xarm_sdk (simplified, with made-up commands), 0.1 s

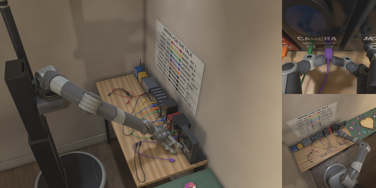R 734 -352 45, 72 0 -69, -3 -100 -3, 11, tips 0 -20 160, 30 94 176, 0 15 160, -30 95 176. Base. Camera 155 -1349 1382, 26 72 -64, 94 -35 -1
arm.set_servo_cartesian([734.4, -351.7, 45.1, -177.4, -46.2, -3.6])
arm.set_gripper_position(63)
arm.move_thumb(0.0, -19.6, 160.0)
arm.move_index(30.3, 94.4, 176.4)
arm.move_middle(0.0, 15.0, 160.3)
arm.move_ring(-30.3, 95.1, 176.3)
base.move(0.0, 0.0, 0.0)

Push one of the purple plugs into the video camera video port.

arm.set_servo_cartesian([743.6, -354.7, 45.5, -177.8, -46.4, -3.6])
arm.set_gripper_position(0)
arm.move_thumb(0.0, -0.2, 147.2)
arm.move_index(30.3, 94.4, 175.8)
arm.move_middle(0.0, -12.3, 142.3)
arm.move_ring(-30.3, 94.9, 176.4)
base.move(0.1, 0.0, 0.0)
